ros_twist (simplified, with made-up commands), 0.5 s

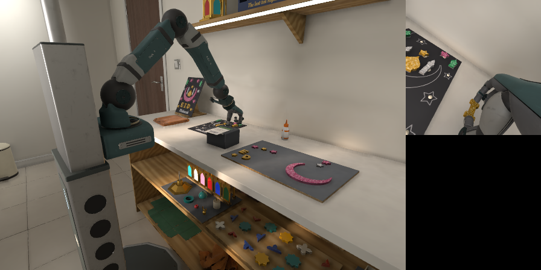R 651 -19 47, 2 8 -100, 98 -18 1, 19, tips 17 23 107, 17 69 108, 6 44 64. Base. Camera -206 -765 379, 61 72 -32, 76 -65 -2

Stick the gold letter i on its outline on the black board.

twist: {linear: {x: -0.066, y: 0.245, z: -0.025}, angular: {x: 0.04, y: 0.00, z: 0.36}}
gripper: {position: 0.004}
thumb: {thumb_x: 0.000, thumb_y: 0.000, thumb_z: 0.000}
index: {index_x: 0.000, index_y: 0.000, index_z: 0.000}
middle: {middle_x: 0.000, middle_y: 0.000, middle_z: 0.000}
cmd_vel: {linear: {x: 0.000, y: 0.000}, angular: {z: 0.000}}
